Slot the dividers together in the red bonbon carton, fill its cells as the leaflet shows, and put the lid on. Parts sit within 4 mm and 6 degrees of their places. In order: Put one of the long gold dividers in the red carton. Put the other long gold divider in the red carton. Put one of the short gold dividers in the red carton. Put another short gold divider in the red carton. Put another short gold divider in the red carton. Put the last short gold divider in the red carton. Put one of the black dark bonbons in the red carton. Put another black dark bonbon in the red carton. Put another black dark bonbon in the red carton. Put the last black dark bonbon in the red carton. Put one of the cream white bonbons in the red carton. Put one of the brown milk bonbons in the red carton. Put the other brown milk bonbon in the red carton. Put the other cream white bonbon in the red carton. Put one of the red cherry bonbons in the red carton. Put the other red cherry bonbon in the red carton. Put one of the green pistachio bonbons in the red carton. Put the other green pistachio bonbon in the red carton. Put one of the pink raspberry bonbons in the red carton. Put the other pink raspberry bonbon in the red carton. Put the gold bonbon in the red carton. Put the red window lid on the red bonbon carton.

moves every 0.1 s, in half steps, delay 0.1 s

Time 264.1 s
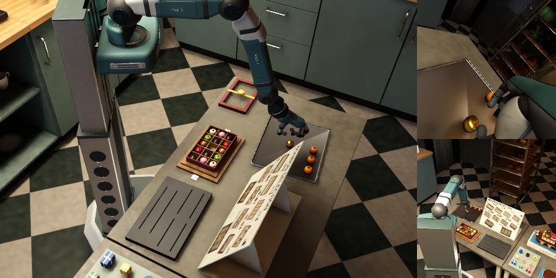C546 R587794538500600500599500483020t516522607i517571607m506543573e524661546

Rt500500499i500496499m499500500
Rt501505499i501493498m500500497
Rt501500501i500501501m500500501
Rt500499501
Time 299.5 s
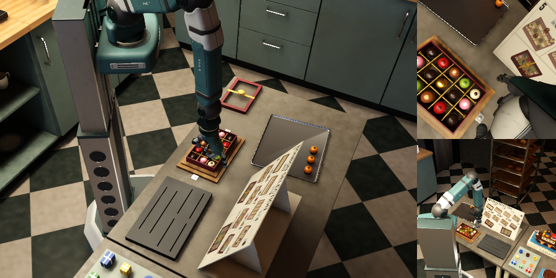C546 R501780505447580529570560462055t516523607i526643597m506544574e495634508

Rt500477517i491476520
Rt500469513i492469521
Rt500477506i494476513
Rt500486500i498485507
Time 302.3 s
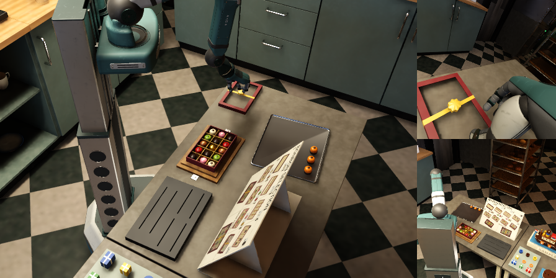C546 R539786601495597526600506497023t515521624i515574625m506544575e517647586

R521504554511498493500
R509502529507500495500
hold
hold
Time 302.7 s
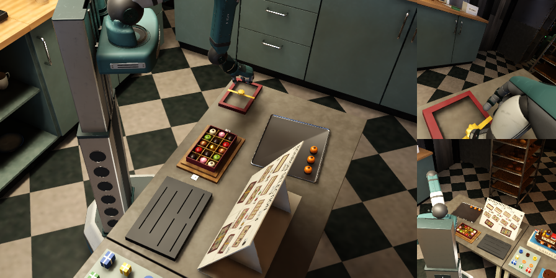C546 R544787613500594533600501499023t515521624i515574625m506544575e516651593

hold
R500518498
R500538498
R500546498
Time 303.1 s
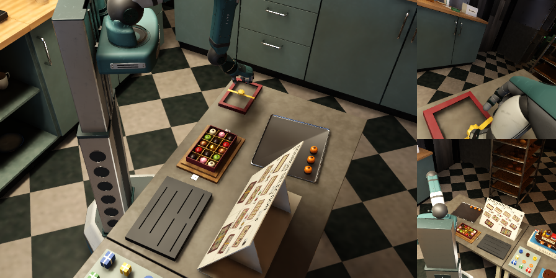C546 R544788614501594534600500499023t515521624i515574625m506544575e516652593

R500544498
R500538498
R500530498
R500518498
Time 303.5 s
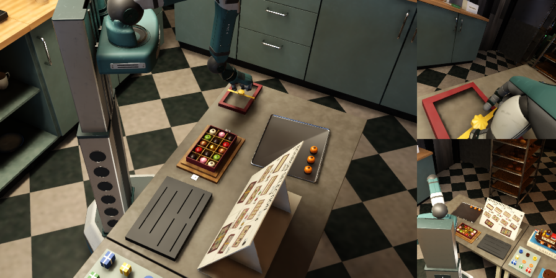C546 R544798614500594534600500499023t515521624i515574625m506544575e518662594

hold
hold
hold
Rt500512500i500489500
hold
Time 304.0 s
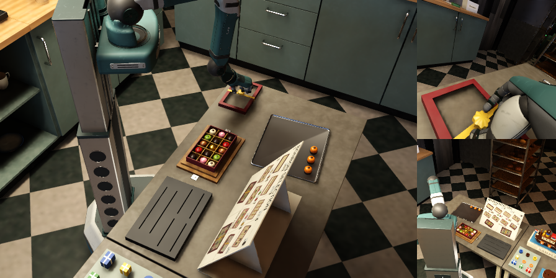C546 R544800614501594534600500499023t515521624i515574625m506544575e518664594

Rt500511500i500489500
Rt500500499i500499499m500500499
Rt501502498i501497498m500500497
hold
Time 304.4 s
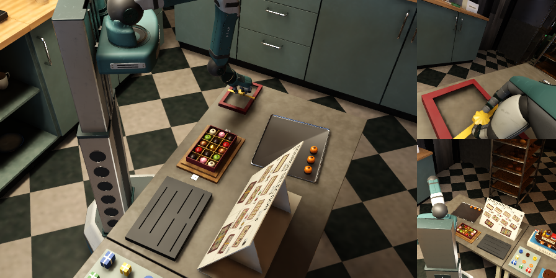C546 R544800614501594534600500499012t515528625i515567626m506544575e518664594

Rt501507499i501494499m500500497
Rm500500497
R500492500m500500497
R500480500i500494499m500500497
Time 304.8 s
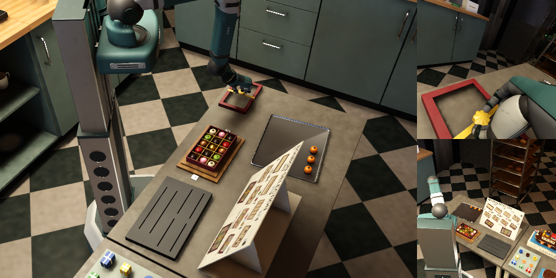C546 R544800614501594534600500499012t515528624i516567625m506544571e518664594

R500462500t500505499m500500497
R500442500
R493432485500504500500
R482434458500508500500
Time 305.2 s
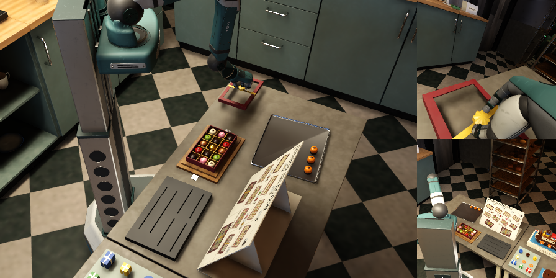C546 R544792614501594534600500499012t515528624i515567625m506544567e517656593

R472452433500514500500
R464478412500520500500
R459496402500522502500
R459500400500524500500
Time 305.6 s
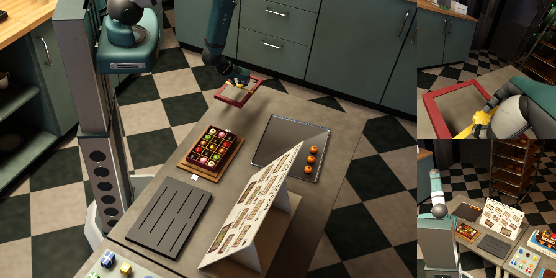C546 R539782600504594534599500489012t515528624i515567625m506544567e517646585

R457502398500526500500
R458502396500530500500
R460500396500532500500
R458500396500532500500
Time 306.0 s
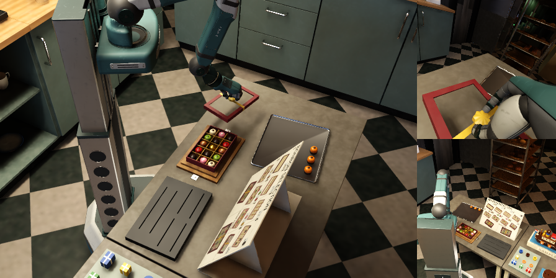C546 R530782579511594533595500469012t515528624i515567625m506544567e522650570

R457500398498534500500
R458500396500536500500
R459500398500538500500
R459500400498538500500
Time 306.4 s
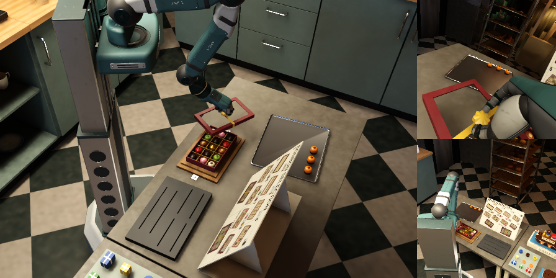C546 R522782557518594529585500447012t515528624i515567625m506544567e523654549

R459500402498536502500
R461500404498536502500
R467508419500532500500
R475522441500524500500
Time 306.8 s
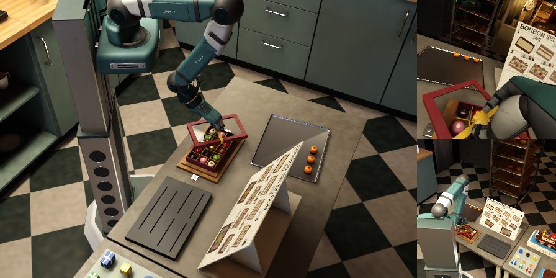C546 R514782537525594523567500426012t515528624i515567625m506544567e517656527

R487530465498512500500
R493528485
R498520496498496504500
R500508498495490508500
